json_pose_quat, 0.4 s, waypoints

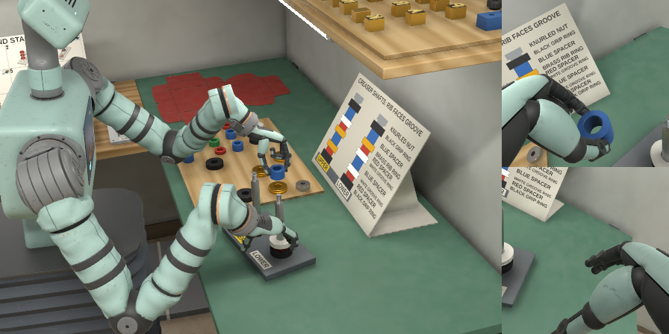R 440 -221 967, 0 35 -94, 100 0 0, 81, tips 13 -10 103, 18 89 104, 3 90 105. L 508 26 1002, 7 -36 -93, -98 -17 -1, 19, tips 13 -16 104, 13 -57 105, 5 -38 53. Base. Camera 293 -1304 1765, 10 87 -49, 99 -15 -6
{"right": {"position": [0.440, -0.221, 0.967], "rotation": [0.124, -0.698, -0.694, -0.124], "gripper": 0.081, "thumb": [0.013, -0.010, 0.103], "index": [0.018, 0.089, 0.104], "middle": [0.003, 0.090, 0.105]}, "left": {"position": [0.508, 0.026, 1.002], "rotation": [0.118, 0.751, -0.632, 0.147], "gripper": 0.019, "thumb": [0.013, -0.016, 0.104], "index": [0.013, -0.057, 0.105], "middle": [0.005, -0.038, 0.053]}, "base": [0.000, 0.000, 0.000]}

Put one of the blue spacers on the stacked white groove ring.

{"left": {"position": [0.486, -0.021, 1.019], "rotation": [0.119, 0.764, -0.616, 0.150], "gripper": 0.004, "thumb": [0.014, -0.031, 0.101], "index": [0.015, -0.043, 0.101], "middle": [0.005, -0.037, 0.053]}}
